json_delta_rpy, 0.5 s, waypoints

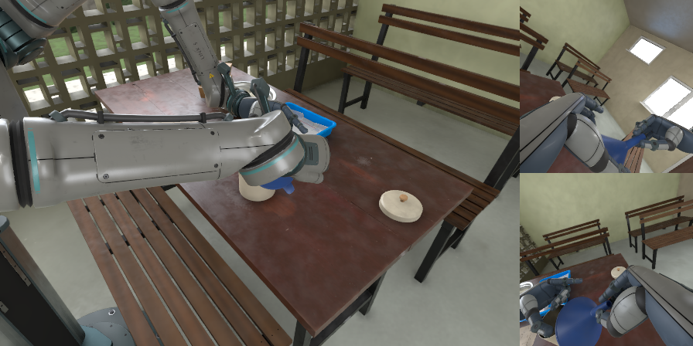R 631 161 286, -39 65 -65, 91 40 -13, 8, tips 15 34 121, 21 57 122, 3 56 123, -12 51 120, -28 53 107. L 593 252 273, 39 -91 -14, -92 -39 1, 65, tips 15 10 122, 15 -103 119, 7 -36 86, -9 -31 78, -19 -32 71. Camera 670 -323 624, -15 77 -62, 98 20 1

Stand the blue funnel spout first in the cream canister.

{"right": {"position": {"x": 6.0, "y": -9.0, "z": 0.0}, "rotation": {"roll": 15.1, "pitch": 13.8, "yaw": -4.5}, "grip": 0.00, "thumb": {"thumb_x": 0.4, "thumb_y": 9.8, "thumb_z": -3.1}, "index": {"index_x": -0.5, "index_y": -4.5, "index_z": -1.4}, "middle": {"middle_x": 1.0, "middle_y": -5.0, "middle_z": -2.0}, "ring": {"ring_x": 0.0, "ring_y": 0.8, "ring_z": 0.0}, "little": {"little_x": 0.1, "little_y": -0.1, "little_z": 0.2}}, "left": {"position": {"x": -6.5, "y": 21.1, "z": 2.0}, "rotation": {"roll": -3.3, "pitch": -1.8, "yaw": -0.6}, "grip": 0.69, "thumb": {"thumb_x": 0.1, "thumb_y": -0.1, "thumb_z": 0.0}, "index": {"index_x": 0.0, "index_y": -0.3, "index_z": 0.2}, "middle": {"middle_x": 0.0, "middle_y": -0.1, "middle_z": 0.2}, "ring": {"ring_x": -0.1, "ring_y": 0.0, "ring_z": -0.6}, "little": {"little_x": 0.7, "little_y": -0.2, "little_z": 0.4}}}
